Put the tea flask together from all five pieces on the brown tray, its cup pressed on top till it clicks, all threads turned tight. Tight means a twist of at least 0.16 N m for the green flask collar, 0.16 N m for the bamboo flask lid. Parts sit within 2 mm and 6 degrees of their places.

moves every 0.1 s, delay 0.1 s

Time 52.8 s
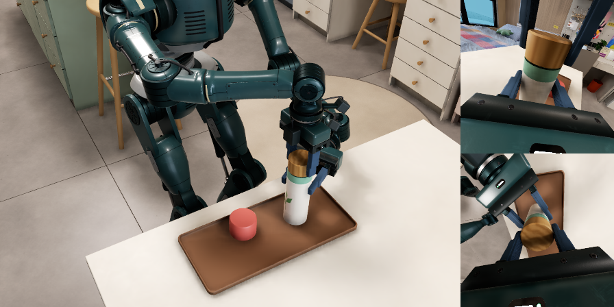C541 R538687455500600499547500411057e464640469 L537701452446512417416500554057e538693567

R500501500501559500500
R500501500501560500500
R501501501501559499500
R501501501502560499500
R501501501502559499500
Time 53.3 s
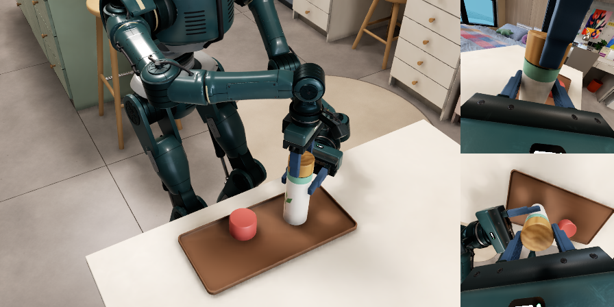C541 R538687455500600499442499419057e464641469 L537701452446513417416500554057e538693567

R501501501502560499500
R501500501501560499500
R501500500501560499500
R501501500501560499500
R501501500501560499500
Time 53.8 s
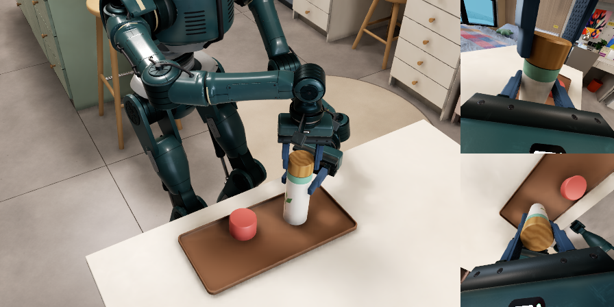C541 R538687455499600499401499515057e464642469 L537701452446513417416500554057e538693567

R501501500501560499500
R500501500501561499500
R500501500500554499500
R500500500500543499500
R500500500500529499500
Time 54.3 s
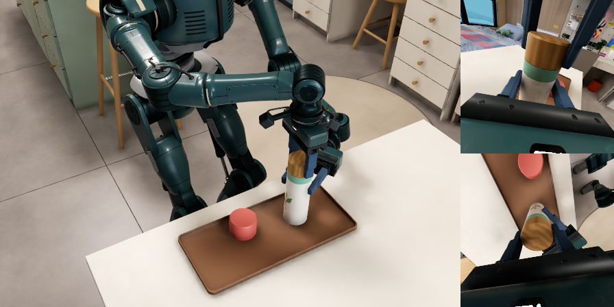C541 R538687455500600500466500594057e464643469 L537701452446513417416500554057e538693567

R500500500500514500500
hold
hold
R500500500500501500515
hold
